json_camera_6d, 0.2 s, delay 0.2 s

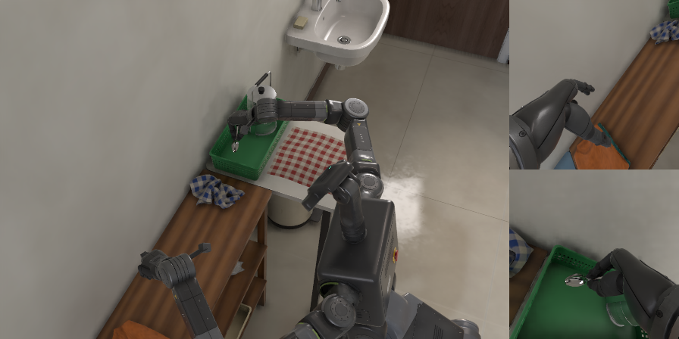R -63 -118 2172, -6 62 78, -80 -50 33, 0, tips 15 41 124, 24 50 126, 7 49 125, -10 41 59, -21 40 54. L -256 293 1654, -5 61 79, 67 61 -42, 96, tips 15 12 123, 23 -106 124, 7 -106 125, -10 -40 66, -22 -39 60. Base. Camera 1656, -1 -66 -75
{"right": {"position": [-0.063, -0.118, 2.172], "rotation": [-0.592, 0.607, -0.531, -0.804, -0.496, 0.330], "gripper": 0.000, "thumb": [0.015, 0.041, 0.124], "index": [0.024, 0.050, 0.126], "middle": [0.007, 0.049, 0.125], "ring": [-0.010, 0.041, 0.059], "little": [-0.021, 0.040, 0.054]}, "left": {"position": [-0.256, 0.293, 1.654], "rotation": [0.738, -0.508, 0.443, 0.672, 0.608, -0.423], "gripper": 0.096, "thumb": [0.015, 0.012, 0.123], "index": [0.023, -0.106, 0.124], "middle": [0.007, -0.106, 0.125], "ring": [-0.010, -0.040, 0.066], "little": [-0.022, -0.039, 0.060]}, "base": [0.000, 0.000, 0.000]}

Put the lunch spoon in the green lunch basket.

{"right": {"position": [-0.062, -0.088, 2.209], "rotation": [-0.592, 0.607, -0.531, -0.804, -0.495, 0.330], "gripper": 0.000, "thumb": [0.016, 0.046, 0.123], "index": [0.023, 0.047, 0.124], "middle": [0.006, 0.046, 0.124], "ring": [-0.010, 0.042, 0.059], "little": [-0.021, 0.040, 0.054]}, "left": {"position": [-0.256, 0.293, 1.655], "rotation": [0.738, -0.508, 0.444, 0.672, 0.607, -0.423], "gripper": 0.096, "thumb": [0.015, 0.012, 0.123], "index": [0.023, -0.106, 0.125], "middle": [0.006, -0.106, 0.125], "ring": [-0.010, -0.040, 0.066], "little": [-0.021, -0.039, 0.060]}, "base": [0.000, 0.000, 0.000]}
